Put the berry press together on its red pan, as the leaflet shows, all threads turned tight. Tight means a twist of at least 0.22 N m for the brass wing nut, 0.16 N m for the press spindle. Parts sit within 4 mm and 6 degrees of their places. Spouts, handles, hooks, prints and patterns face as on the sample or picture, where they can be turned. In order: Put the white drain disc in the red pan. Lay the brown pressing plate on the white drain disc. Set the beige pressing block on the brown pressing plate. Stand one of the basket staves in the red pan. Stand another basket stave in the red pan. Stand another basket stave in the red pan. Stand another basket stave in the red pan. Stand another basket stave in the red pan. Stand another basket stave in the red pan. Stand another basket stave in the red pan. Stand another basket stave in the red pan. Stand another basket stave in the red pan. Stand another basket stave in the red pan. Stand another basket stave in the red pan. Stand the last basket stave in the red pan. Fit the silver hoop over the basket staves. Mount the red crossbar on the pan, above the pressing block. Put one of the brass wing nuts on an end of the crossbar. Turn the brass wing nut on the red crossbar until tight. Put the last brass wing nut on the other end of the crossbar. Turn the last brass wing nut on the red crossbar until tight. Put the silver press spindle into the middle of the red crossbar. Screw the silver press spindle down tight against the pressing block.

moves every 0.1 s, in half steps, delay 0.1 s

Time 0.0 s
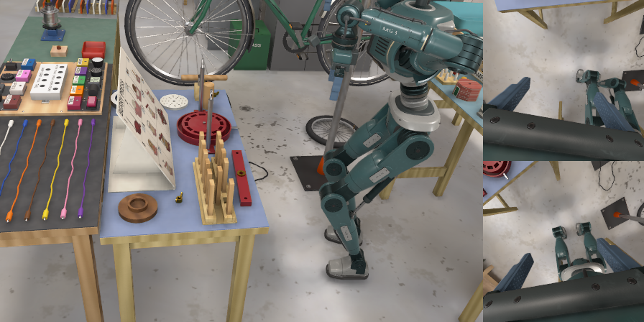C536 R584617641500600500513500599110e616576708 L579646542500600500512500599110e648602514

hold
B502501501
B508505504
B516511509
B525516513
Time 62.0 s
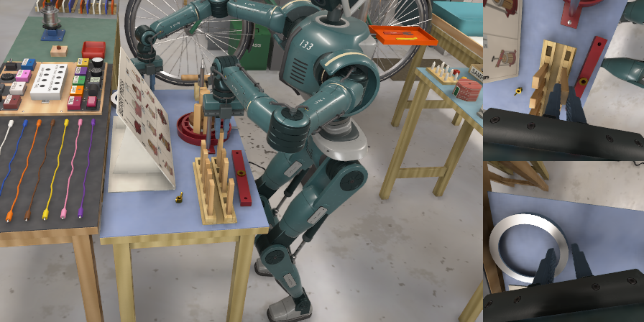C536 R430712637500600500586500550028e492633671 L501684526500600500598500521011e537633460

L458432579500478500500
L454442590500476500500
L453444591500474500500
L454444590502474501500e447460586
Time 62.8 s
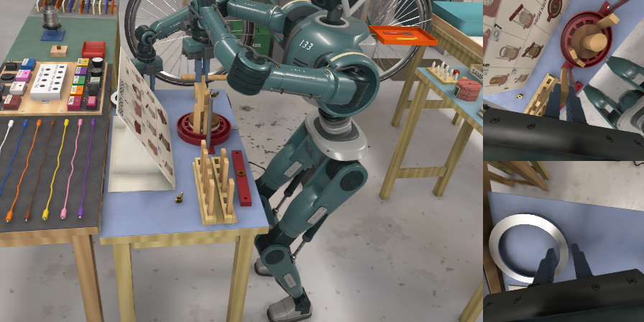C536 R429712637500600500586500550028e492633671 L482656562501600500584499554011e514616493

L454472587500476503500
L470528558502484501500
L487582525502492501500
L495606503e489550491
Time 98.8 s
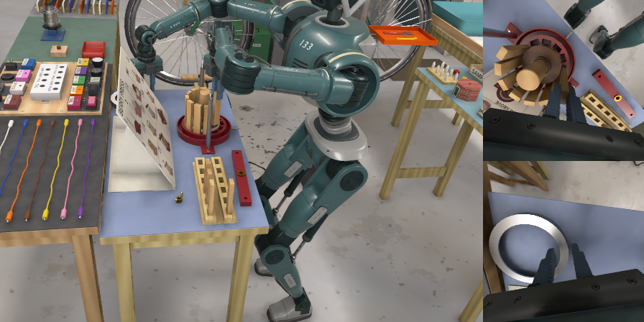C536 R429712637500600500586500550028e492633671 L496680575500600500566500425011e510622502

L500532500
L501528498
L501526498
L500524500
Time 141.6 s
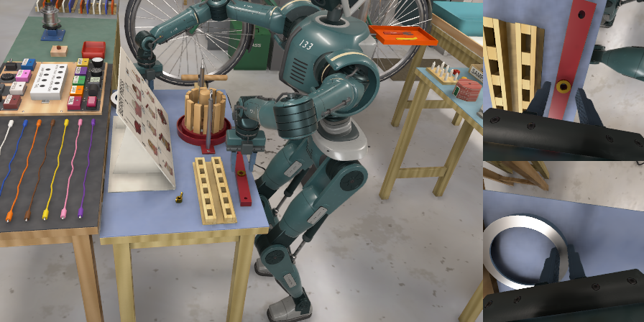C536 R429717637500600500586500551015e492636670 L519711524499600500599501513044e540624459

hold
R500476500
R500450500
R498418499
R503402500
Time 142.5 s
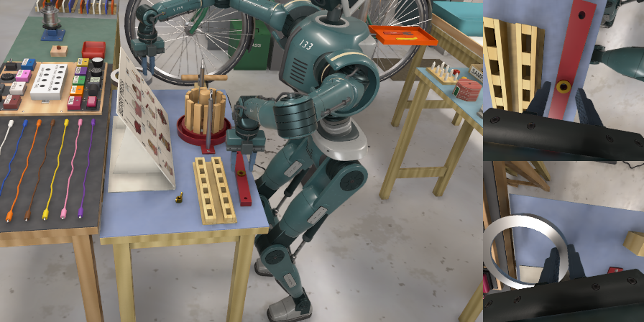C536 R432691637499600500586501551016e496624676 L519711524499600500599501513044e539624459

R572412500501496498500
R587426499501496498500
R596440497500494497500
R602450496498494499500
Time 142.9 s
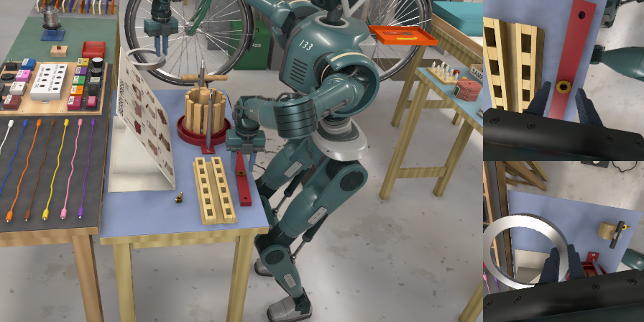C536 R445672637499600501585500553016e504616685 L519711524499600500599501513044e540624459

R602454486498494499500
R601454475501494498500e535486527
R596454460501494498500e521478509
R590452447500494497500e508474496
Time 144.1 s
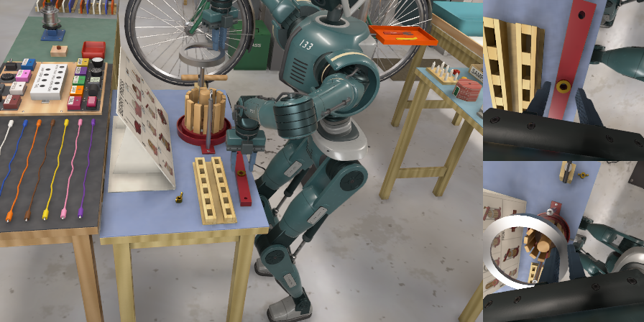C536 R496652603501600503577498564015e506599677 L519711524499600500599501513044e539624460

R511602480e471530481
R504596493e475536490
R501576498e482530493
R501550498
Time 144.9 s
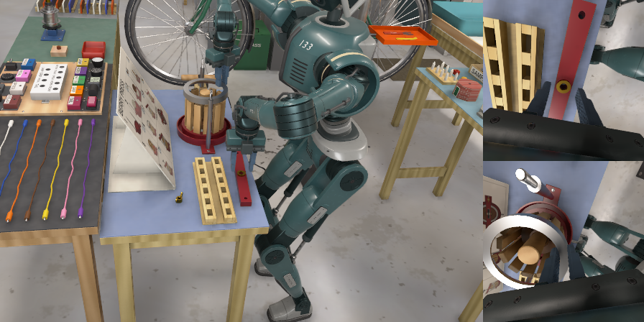C536 R499679598502600502576498565015e498607670 L519711524499600500599501513044e540624459

R500500500500498500500
hold
hold
R500504500499502502500
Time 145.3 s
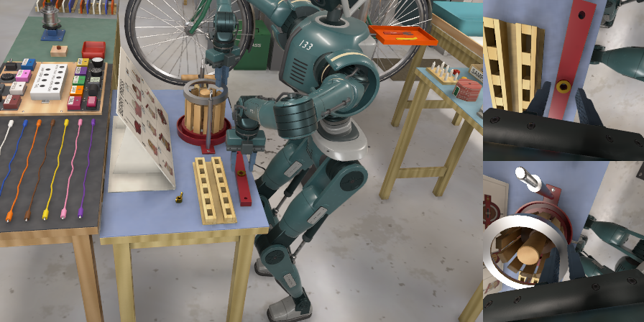C536 R499679598502600502576498565016e497607670 L519711524499600500599501513044e540624459

R500510500
R500514500499500502500
R500514500
R501512498
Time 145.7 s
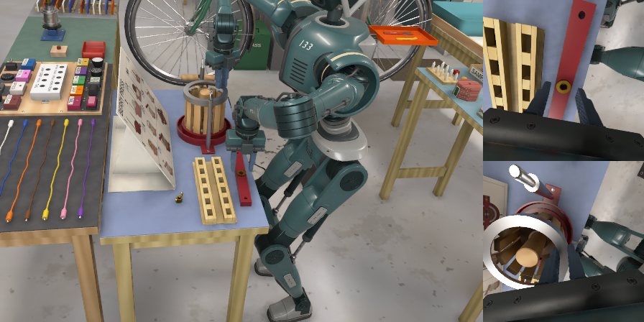C536 R499681598501600501576498565015e497608670 L519711524499600500599501513044e540624459

R501512498
R498512499
R499512502
R500508500
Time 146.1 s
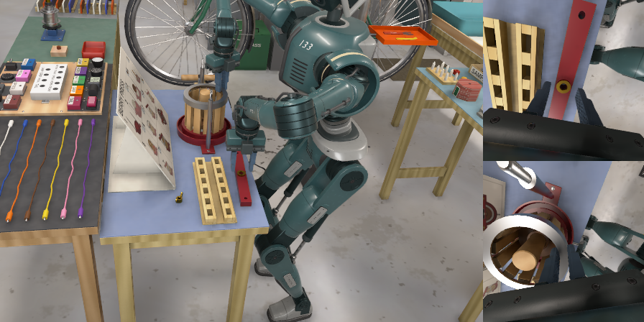C536 R499684598501600501576499565015e496610670 L519711524499600500599501513044e540624459

R500506500
hold
hold
hold
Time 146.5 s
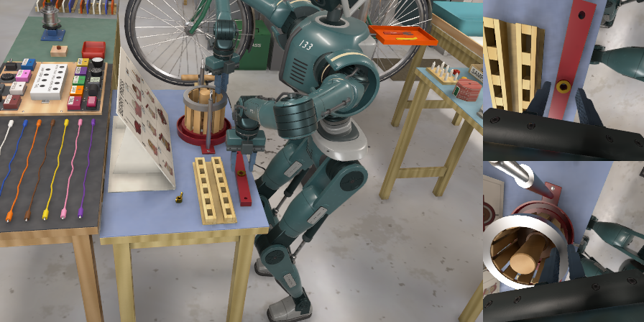C536 R499686598501600501576499565015e496611670 L519711524499600500599501513044e540624459

R500500500500500500510
R500500500500500500504
hold
hold
R500488503500502500500 L500510500
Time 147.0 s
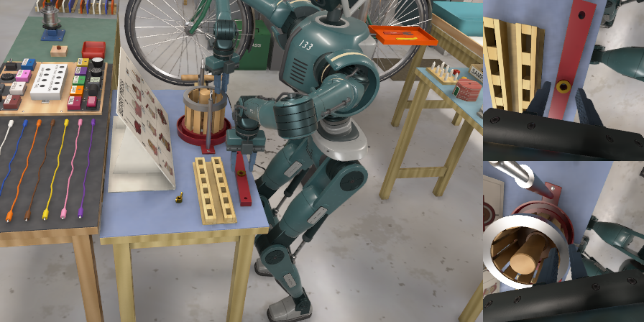C536 R499686598501600501576499565019e496611670 L519711524499600500599501513044e540624459

R501468506500506500500 L500528500
R499458514500514500511 L500538500e492528501
R498464524500524500500 L501536498e494528501
R496478533500532500500 L500526500498500499460e494520501
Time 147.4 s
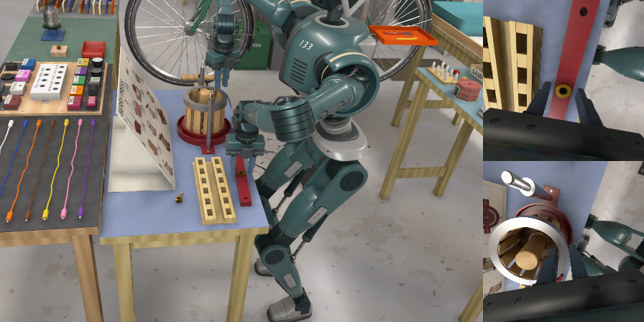C536 R499680599501600501579499561025e498608672 L519716524499600500599501513044e538627460

R495494537502536501500e526498537 L500512500498500499460e494508501
R495502540502538501500 L498502499500500500460
R497506539502538501500
R497512539500538500500
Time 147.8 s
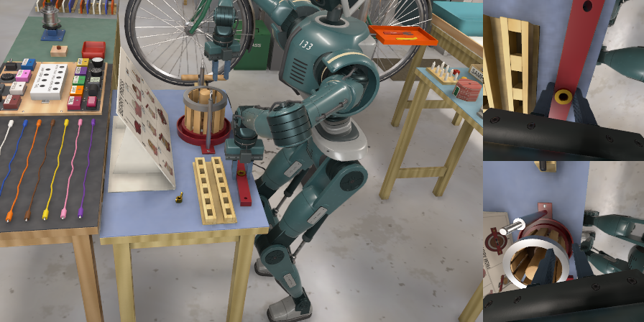C536 R498678607500600501592499540030e503608680 L519720523500600499599500513032e537630460

R497512539500536500500
R495512540500538500500
R495512540502538501500
R497512539502538501500
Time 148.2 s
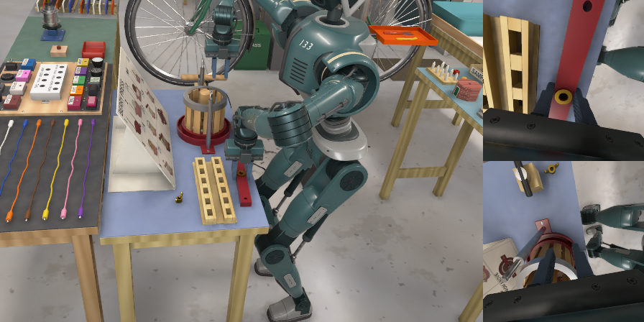C536 R497680615501600501599499513030e509612688 L519720523500600499599500513032e538630460

R497510539500538500500
R497510539499536502500e534516531
R495512540502536501500
R495512537502538501500
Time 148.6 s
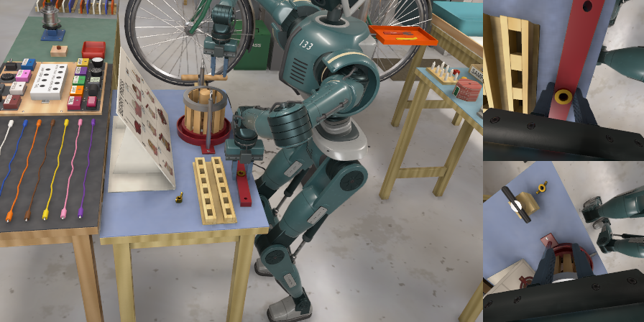C536 R496682623500600500599500485030e515616695 L519720523500600499599500513032e538630460

R494512539500538500500
R497512539500538500500
R495512540500538500500
R497510539500538500500
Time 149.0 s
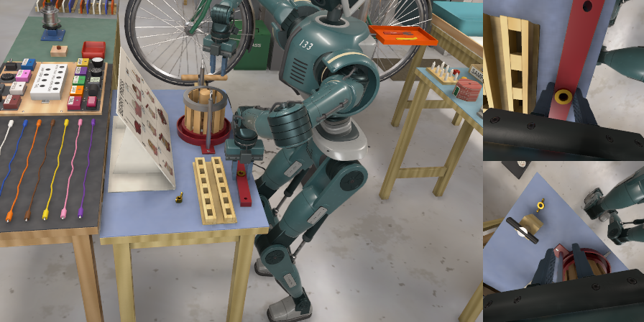C536 R495685632500600501591500459030e522621701 L519720523500600499599500513032e538630460

R495510540502538501500
R497512539502536501500
R497512539500536500500
R495514540500538500500
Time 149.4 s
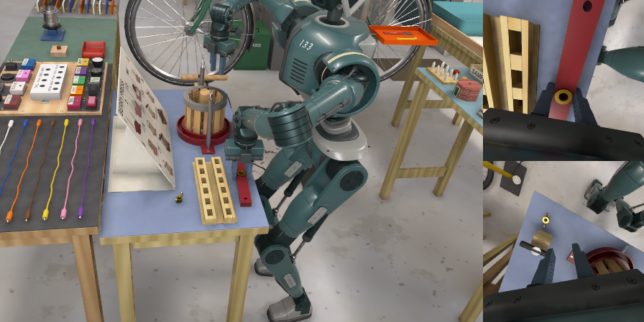C536 R494687640500600501576501435030e530627706 L519720523500600499599500513032e538630460

R495518540502538501500
R497532539502538501500
R497550539500538500500
R496566533499532502500
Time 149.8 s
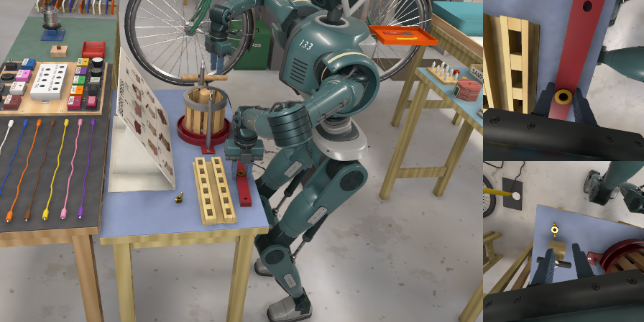C536 R493692648500600501556501417030e537632709 L519720523500600499599500513032e538630460

R497580526500522500500
R499578514500514500500
R499562504
R499538502
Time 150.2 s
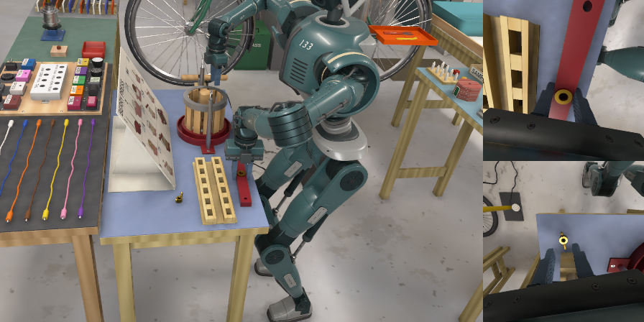C536 R493707654500600500540500408030e540635710 L519720523500600499599500513032e538630460

R500516500
hold
hold
R500500500
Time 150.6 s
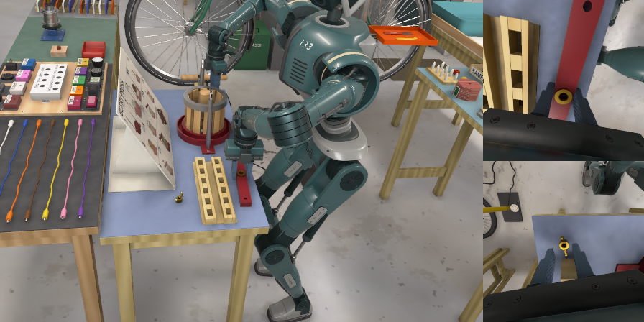C536 R493712654500600500539500408030e539635709 L519720523500600499599500513032e538630460

L500490510
L499472523
L498450543500498500500
L497434563
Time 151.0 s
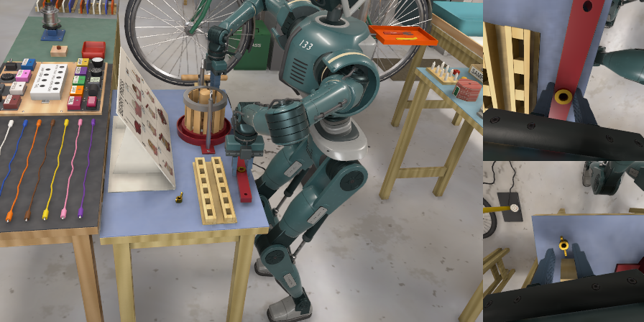C536 R493712654500600500539500408030e539635709 L519716526500600499599500513032e536629461

L496426580
L495424587500498500500e443456569
L494426589e447454573
L496424590e454454574
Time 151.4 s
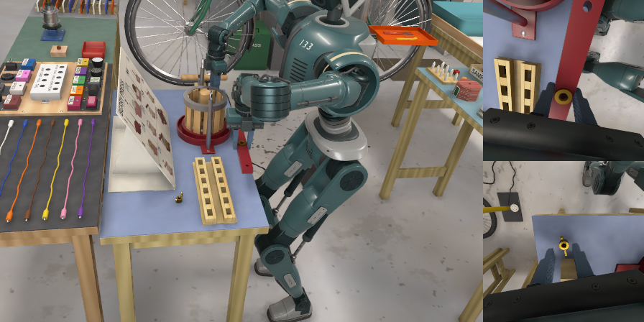C536 R493712654500600500539500408030e539635709 L518701543500600499599500515032e526622472

L496426590501498498500e462458575
L494426589e469456575
L487424588502498501500
L480424584502498501500
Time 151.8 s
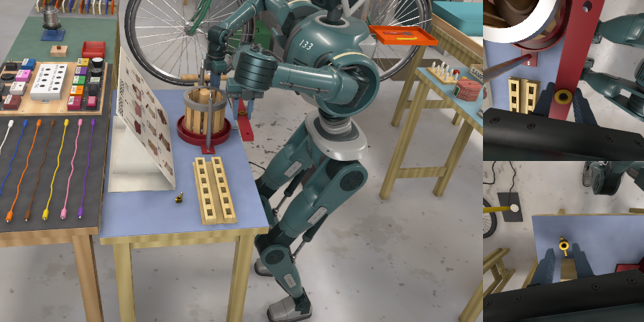C536 R493712654500600500539500408030e539635709 L516685562501600499599500516032e517612488

L468422580
L456422572500498500500
L438424563
L424430548500498500500
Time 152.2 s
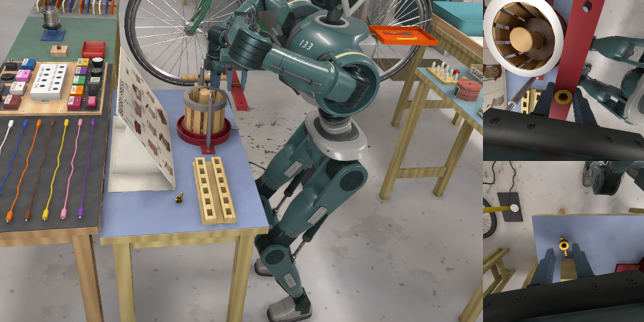C536 R493712654500600500539501408030e539635709 L509669578500600499599500517032e514605503

L413440537502496501500
L410454530e496492543
L426476524e495500537
L453504513e495506525
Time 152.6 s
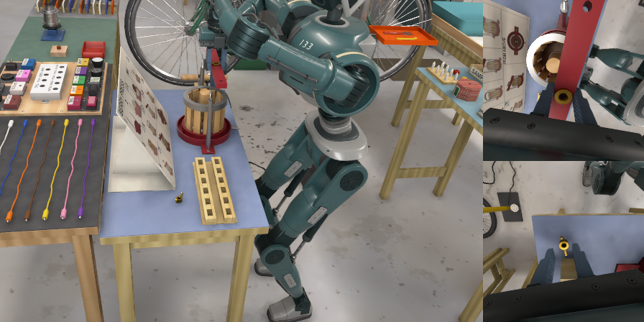C536 R493712654500600500539500408030e539635709 L491658586501600500598499519032e513603513

L475520505
L489516501
hold
hold
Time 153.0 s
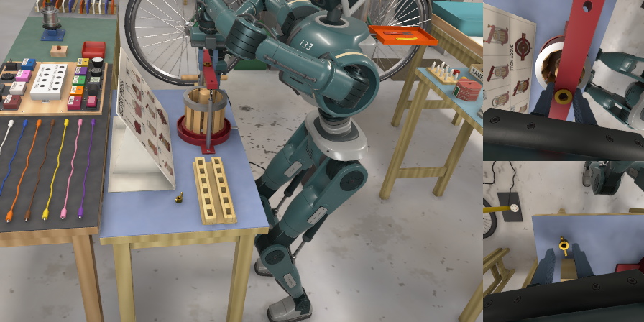C536 R493712654500600500539500408030e539635709 L486661587500600500598500519032e512605517

L500500500
hold
hold
L500502500
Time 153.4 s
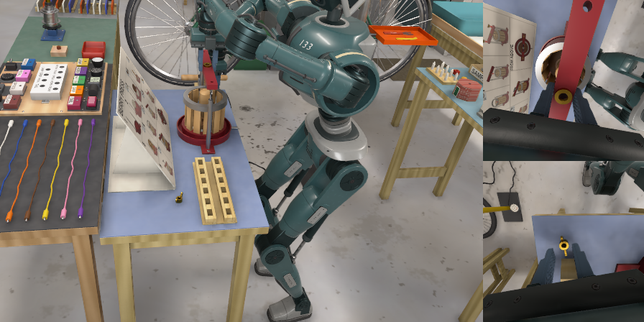C536 R493712654500600500539500408030e539635709 L486661587500600500598500519032e512605517

L500508500
L500512500
L500514500
L500518500
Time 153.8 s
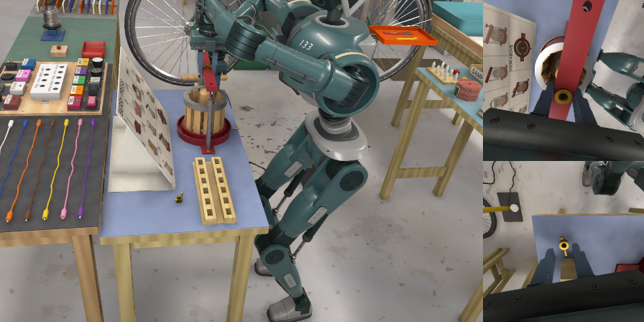C536 R493712654500600500539500408030e539635709 L486663587500600500598500519032e511606517

L500522500
L500524500
L500524500
L501520498
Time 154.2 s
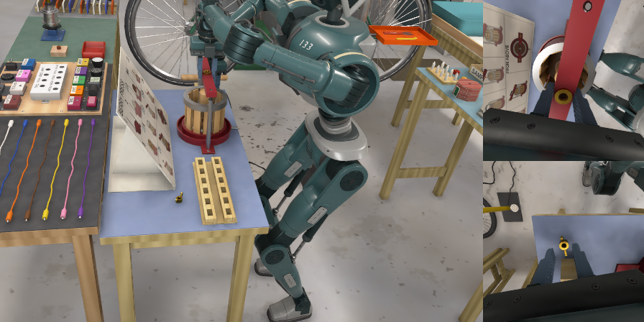C536 R493712654500600500539500408030e539635709 L486668587500600500598500519032e510609516

L500514500
L500510500
L502506501
hold
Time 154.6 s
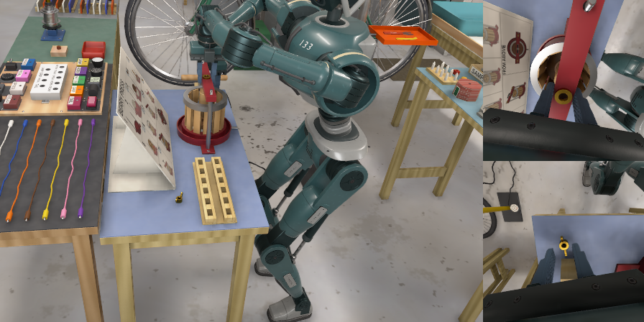C536 R493712654500600500539500408030e539635709 L486672587500600500598500519032e510611516

hold
L500504500498500499510
hold
L500502500
hold
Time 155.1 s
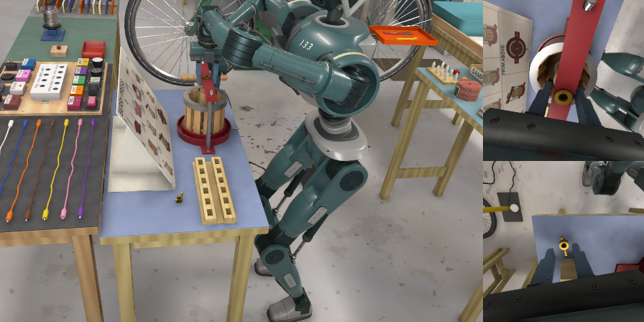C536 R493712654500600500539500408030e539635709 L486672587500600500598500519042e509611517

L500486500
L500464500
L496440492500500500488e512466495
L492420478500502500500
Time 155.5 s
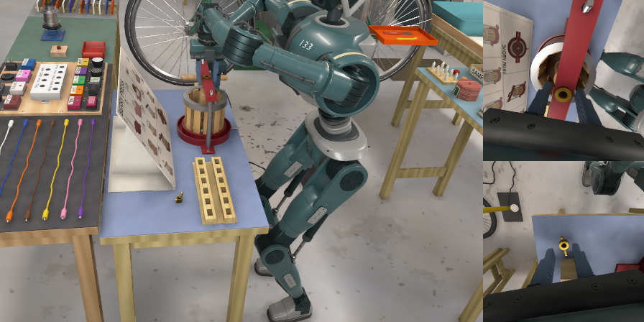C536 R493712654500600500539500408030e539635709 L486669587500600500598500519042e510610517

L483434455500508500500
L473480426500514500500
L464520405500516500500
L462544401500516500500e508528424
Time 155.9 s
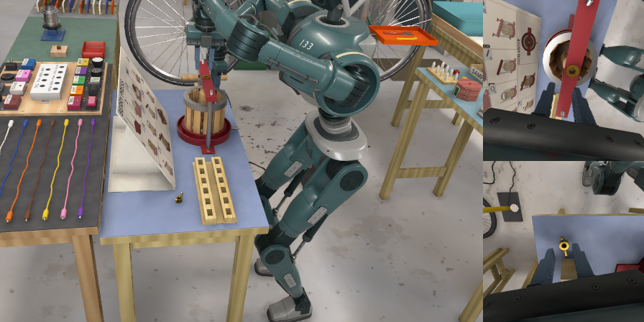C536 R493712654500600500539500408030e539635709 L483657578500600500599500514030e513605510

L463552404500516500500e512532426
L464554405500516500500e513536431
L467554405500516500500e517532436
L471554403500516500500
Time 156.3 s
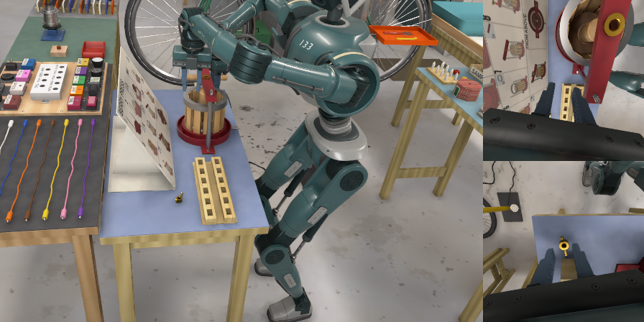C536 R493712654500600500539500408030e539635709 L475667557500600500600500502030e515612494

L478554401500516500500
L488554402500516500500
L498556399499516502500
L503554399499516502500e541526438
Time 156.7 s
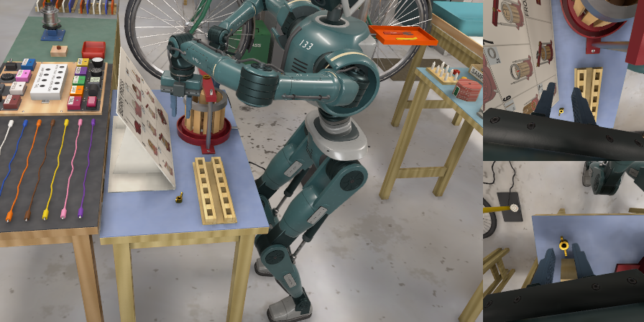C536 R493712654500600500539500408030e539635709 L471679537500600501600500490030e520619481

L508552400500516500500e546520442
L510552400498516499500
L512554398498516499500
L510556400500516500500
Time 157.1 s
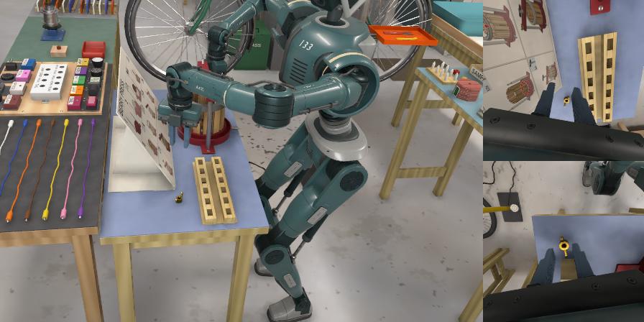C536 R493712654500600500539500408030e539635709 L472690515500600500598500479030e529625468

L510562410500514500500
L510568422500512500500
L505566447500508500500e517526486
L501558470499504502500e505518494
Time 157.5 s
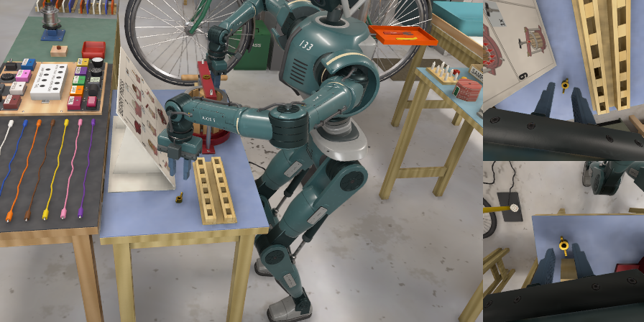C536 R493712654500600500539500408030e539635709 L475703496501600500595499468030e538632460

L500540490
L500518497
hold
hold
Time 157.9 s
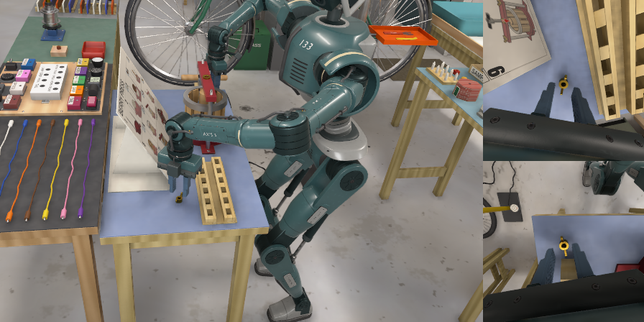C536 R493712654500600500539500408030e539635709 L475712492500600500594500467030e538635459

L502500501
L502510501
L500526500
L499536502
L500534503
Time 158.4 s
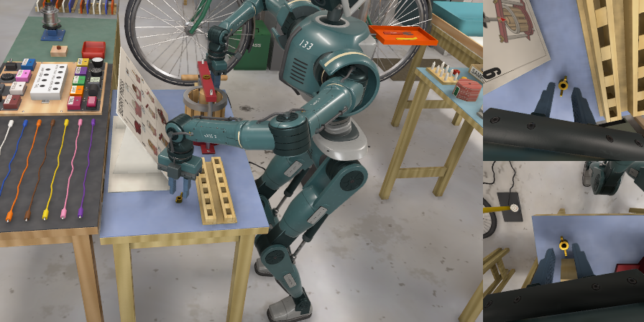C536 R493712654500600500539500408030e539635709 L475713492500600500594500467030e538636460

L502524501
hold
hold
hold
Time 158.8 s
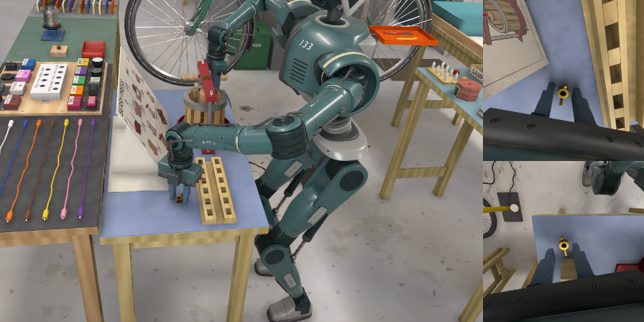C536 R493712654500600500539500408030e539635709 L475720493500600500594500467030e537638460

L500500500500500500470
hold
hold
hold
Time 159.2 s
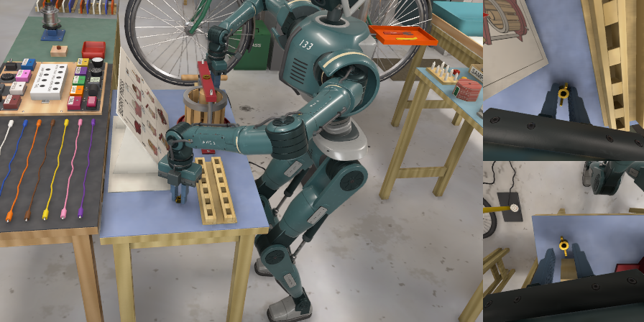C536 R493712654500600500539500408030e539635709 L475720493500600500594500467017e537638460

hold
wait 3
L501480506
L503458515500496500500
L507438532500488500500
